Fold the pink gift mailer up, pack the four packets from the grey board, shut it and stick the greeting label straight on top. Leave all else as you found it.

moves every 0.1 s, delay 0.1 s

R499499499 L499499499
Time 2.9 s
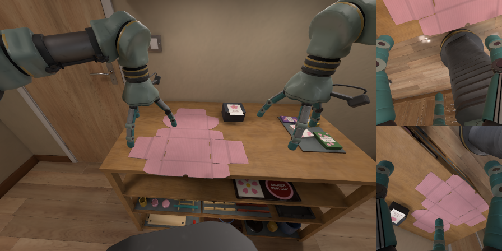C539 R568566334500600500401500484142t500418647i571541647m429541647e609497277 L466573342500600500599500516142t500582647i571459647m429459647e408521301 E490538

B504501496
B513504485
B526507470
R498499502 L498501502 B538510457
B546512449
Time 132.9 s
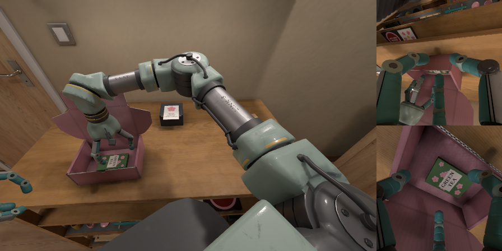C543 R432608338500600501401500484099t500443647i549529647m451528647e501542344 L393597287534590526412540476037t500527647i523487646m477486647e359557204 E467542

R573492505499486499500
R575497505500485499500
R575499505500484499500
R574499506500483500500
R572499508500480500500
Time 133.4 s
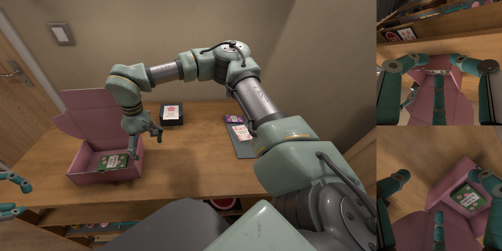C543 R459605340500600500406500465099t500442647i550529647m451528647e526537351 L393597287534590526412540476037t500527647i523487646m477486647e359557204 E467542

R570500510500478500500
R564500511500476499500e560495496
R559500511500475499500
R553500511500475499500
R548500511500474499500
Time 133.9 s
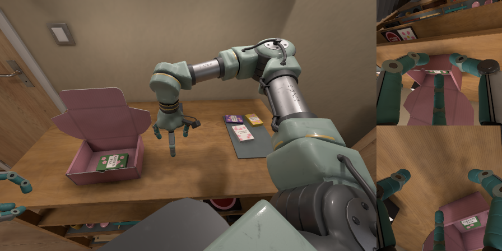C543 R485605344500600500421500438099t500442647i550529647m451528647e552536351 L393597287534590526412540476037t500527647i523487646m477486647e358557204 E467542

R544501512500474500500
R541501512500474500500
R539501513500475500500
R537501513500475499500
R535501513500474499500
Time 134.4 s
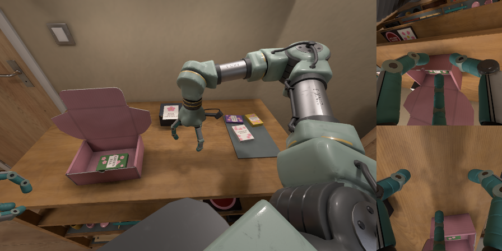C543 R502606349499600500447500415099t500442647i550529647m451528647e571536347 L393597287534591526412540476037t500527647i523487646m477486647e358557204 E467542

R533501512500474499500
R532501512500474500500
R532501512500474500500
R532501513500474500500
R531501513500474500500
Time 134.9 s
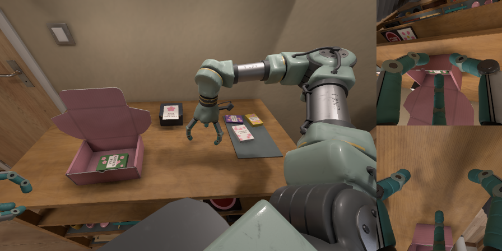C543 R515607355500600500480500402099t500442647i550529647m451528647e583538342 L393597287534591526412540476037t500527647i523487646m477486647e358557204 E467542

R531501513500475500500
R531501512501475500500e521503487
R531501512501475500500
R531501512501474500500
R531501513500474500500e518512489
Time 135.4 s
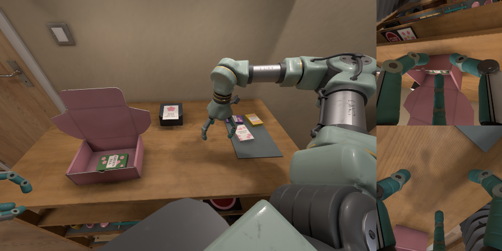C543 R527608360499600500515500401099t500442647i550529647m451528647e592540337 L393597287534591526412540476037t500527647i523487646m477486647e358557204 E467542

R531501513500474499500
R531501513500474500500
R531501512501474500500
R531501512500474500500
R531500512501474500500
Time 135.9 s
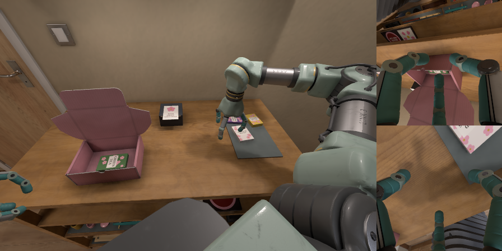C543 R539609365499600500548500412099t500442647i550529647m451528647e600545332 L392597287534591526412540476037t500527647i523487646m477486647e358558204 E467542

R531500512500474499500
R531501512500475499500
R531501513500474499500
R530501512500474500500
R531501512500474500500e509512493
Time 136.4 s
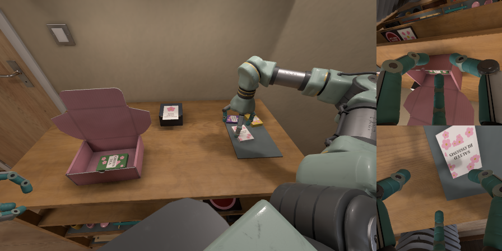C543 R551610371500600500575500434099t500442647i550529647m451528647e606549327 L392597287534591526412540476037t500527647i523487646m477486647e358558204 E467542

R531501512500474500500
R531501512501475500500
R529500511501476500500
R521499508501483500500
hold
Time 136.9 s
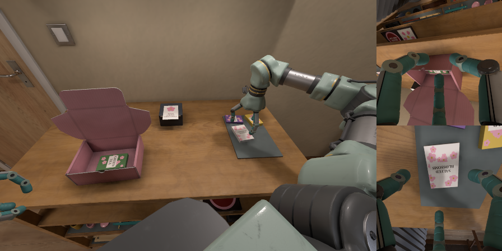C543 R563610376500600500593500464099t500442647i550529647m451528647e610553323 L392597287534591526412540476037t500527647i523487646m477486647e358558204 E467542

hold
hold
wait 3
R499498498
R498498498
hold
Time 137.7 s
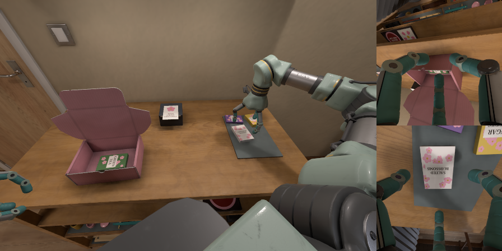C543 R565610377500600500595500469099t500442647i550529647m451528647e610553322 L392597287534591526412540476037t500527647i523487646m477486647e358558204 E467542

hold
hold
hold
R500509499
R500519499500499500500
R500531499
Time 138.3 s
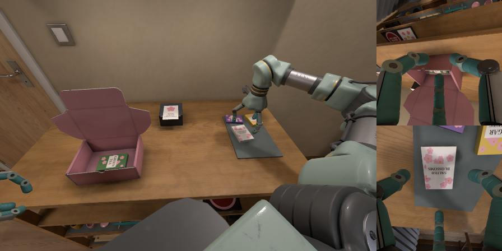C543 R564611377500600500595500469099t500442647i550529647m451528647e610553322 L392597287534591526412540476037t500527647i523487646m477486647e358558204 E467542

R500536500
R500535500
R500531499
R500524499
R500518498
